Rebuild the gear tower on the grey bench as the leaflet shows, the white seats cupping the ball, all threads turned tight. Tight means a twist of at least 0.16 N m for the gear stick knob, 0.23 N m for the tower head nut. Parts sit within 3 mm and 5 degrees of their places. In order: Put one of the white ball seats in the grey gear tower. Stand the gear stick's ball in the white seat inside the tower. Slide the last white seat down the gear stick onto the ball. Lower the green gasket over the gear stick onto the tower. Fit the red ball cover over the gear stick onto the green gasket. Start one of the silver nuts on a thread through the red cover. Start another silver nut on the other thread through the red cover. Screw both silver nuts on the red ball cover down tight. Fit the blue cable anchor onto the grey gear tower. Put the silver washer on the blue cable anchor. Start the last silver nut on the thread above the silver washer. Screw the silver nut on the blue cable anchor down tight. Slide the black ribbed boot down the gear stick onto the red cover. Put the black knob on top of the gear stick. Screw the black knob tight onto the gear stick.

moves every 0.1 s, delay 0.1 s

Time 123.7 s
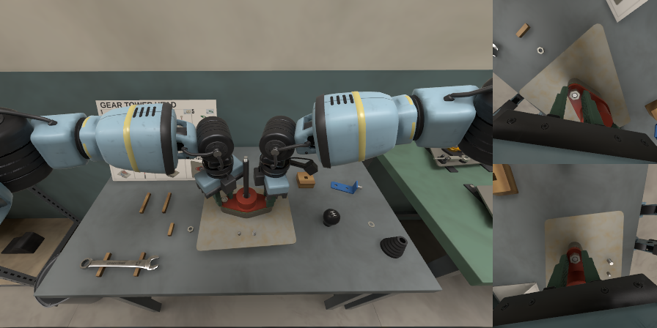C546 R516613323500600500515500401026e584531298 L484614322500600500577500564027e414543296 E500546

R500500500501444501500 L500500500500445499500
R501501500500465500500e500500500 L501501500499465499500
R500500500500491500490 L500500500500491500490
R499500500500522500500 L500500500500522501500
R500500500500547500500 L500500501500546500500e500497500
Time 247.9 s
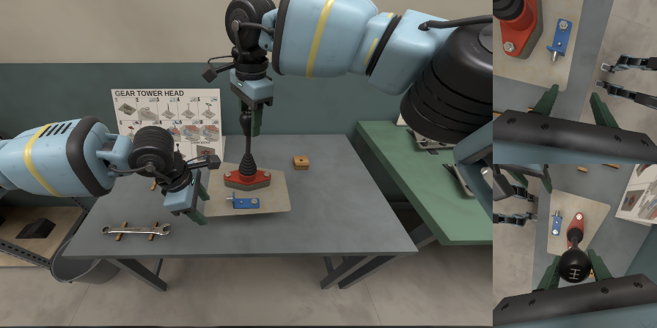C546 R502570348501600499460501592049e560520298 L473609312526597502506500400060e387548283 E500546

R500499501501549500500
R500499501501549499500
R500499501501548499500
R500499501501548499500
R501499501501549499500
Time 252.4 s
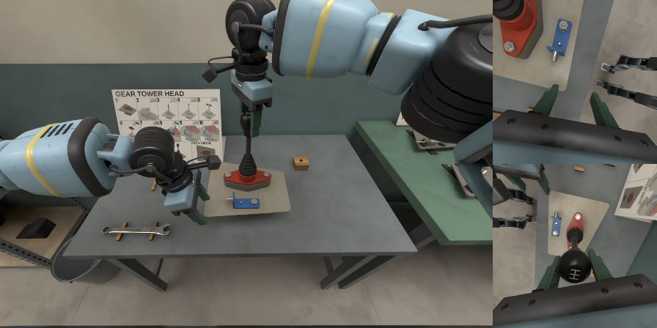C546 R502570348501600499459501591049e560520298 L473610312526597502506500400060e388548283 E500546

R500500501500516500500
R500500500501518500500
R500499500501529500500
R500499501500541500500
R500499501500547500500
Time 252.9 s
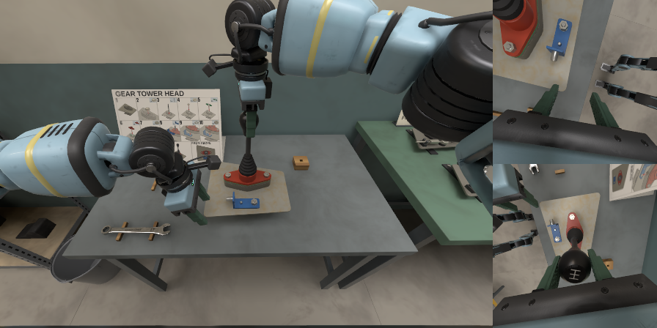C546 R502570348501600499488501599049e560519298 L473610312526597502506500400060e388548283 E500546

R500499501501548499500
R500499501500549499500e498491496
R500499501500547499500
R500499500501535499500
R500499500501523499500
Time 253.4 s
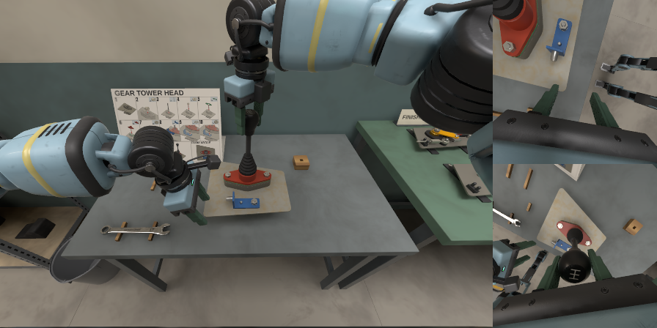C546 R502569348500600499574501567049e559516296 L473609311526597502506500400060e388548283 E500546

R501499501500517499500
R501499501500516499500
R500499500500516499500
R500499500500518499500
R500499500500529499500
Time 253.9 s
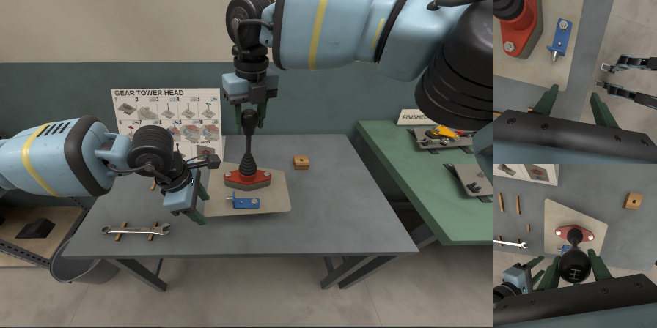C546 R502569348500600499593500537049e559515296 L473609311526597502506500400060e388547283 E500546

R501499500500541499500
R500499500500547499500
R500499500500545499500
R500499500500528499500
R500499500500507500510
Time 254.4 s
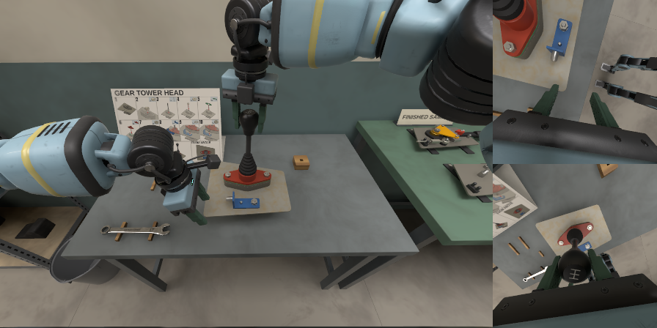C546 R502569348500600500595500468049e558512295 L473609311526597502506500400060e387547283 E500546

R500499500500482501500
R501500500500462501500
R501501500500453500500e500504502
R500501500501452500500
R499500500501452501500
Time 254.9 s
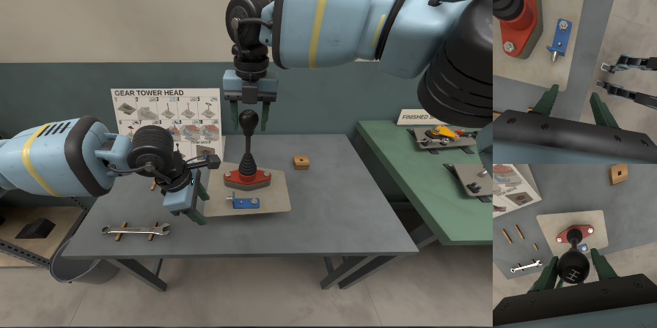C546 R502569348500600500600500496059e559514295 L473609311526597502506500400060e387547283 E500546

R500500500501452501500
R500500500501452501500
R500500500500452500500
R500500500500452500500
R500501500501451501500
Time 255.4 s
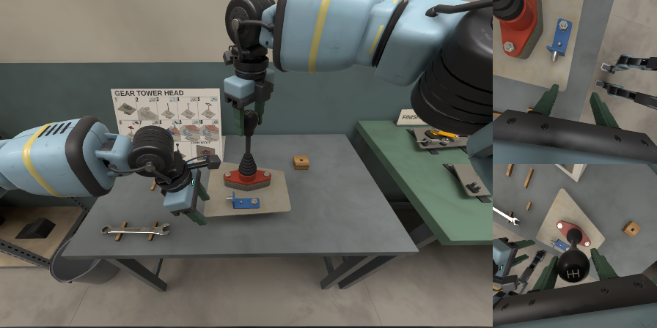C546 R502569348500600500566500575059e560517297 L473609311526597502506500400060e387548283 E500546

R501500500501451501500e502501501
R501500500500452500500
R499500500500452500500
R499500500500451501500
R500500500501452501500
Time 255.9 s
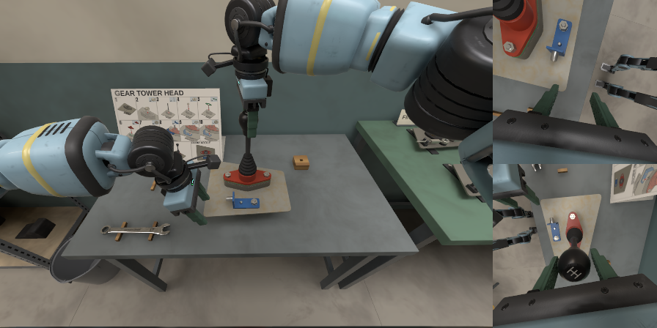C546 R502569348501600500483500598059e560519297 L473609311526597502506500400060e387548283 E500546

R501500500501452501500
R501500500501451501500
R500500500500455500500
R500500500500472500500
R499500500500493500486
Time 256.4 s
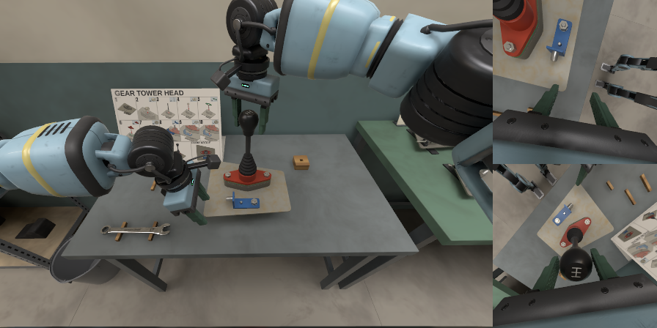C546 R502569348500600500409500541059e561522298 L473609311526597502506500400060e387548283 E500546

R500500500500518500500
R500500500500538499500e499494499
R500500500499547499500
R500500500499549500500
R500500500500549500500
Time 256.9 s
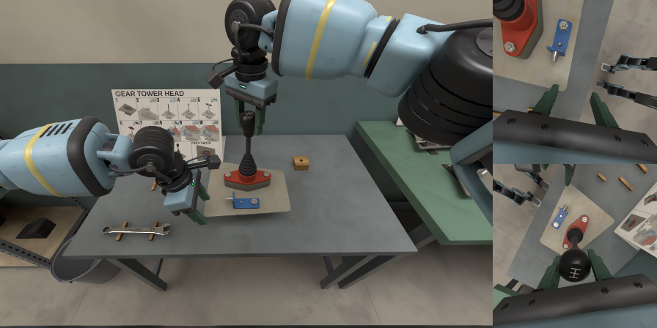C546 R502570348501600500424501565049e560521298 L473609312526597502506501400060e388548283 E500546

R500500501500548500500
R499500501500548500500e498493498
R500500501501549499500
R500500501501549499500
R500500501501548499500
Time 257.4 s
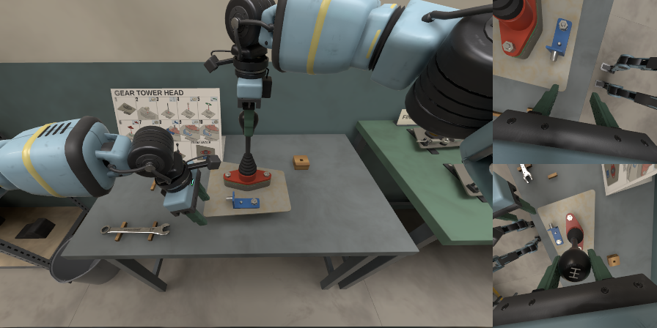C546 R502569348500600499512501599049e560518297 L473609311526597502506500400060e387548283 E500546

R500500502500548499500
R501500501500546499500
R500500501501535499500
R500500501501524499500
R501500501501518499500
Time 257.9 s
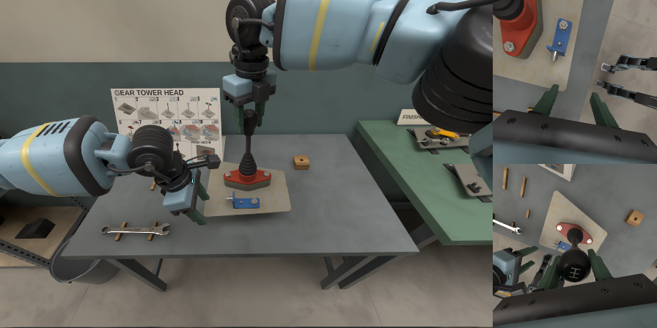C546 R502569348500600499578501563049e560516296 L473609311526597502506500400060e387547283 E500546

R501500501500516499500
R501500501500516499500
R500500500500518499500
R500500500500529499500e498493497
R500500500500539499500
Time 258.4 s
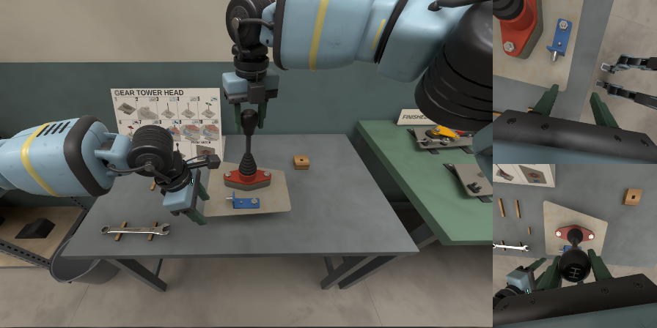C546 R502569348500600499594501533049e560515296 L473609311526597502506500400060e387547283 E500546

R500500501500534499500
R500500501500523499500
R501500501500517499500
R501500500500516500500
R501500500500516500500
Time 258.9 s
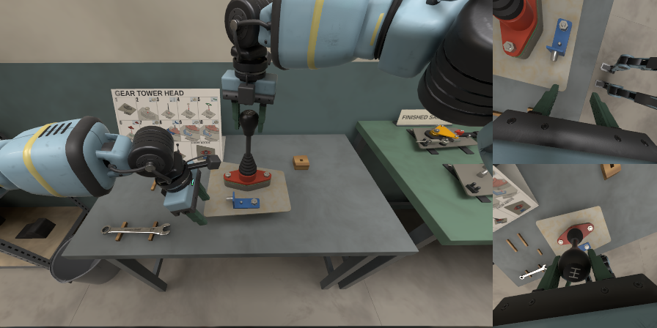C546 R502569348500600500598500478049e558513295 L473609311526597502506500400060e388548283 E500546

R500500500500515500500
R500500500500509500500
hold
R500500501500500500500
hold
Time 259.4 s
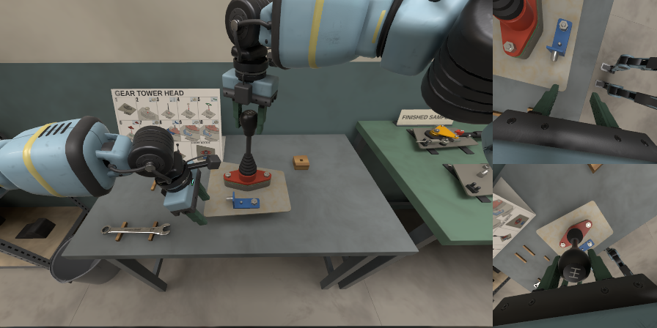C546 R502569348500600500591500459049e558512295 L473609311526597502506500400060e388548283 E500546

hold
R500500500500480500510
R500500500501460500500
R501500500501452501500
R501500500500452501500
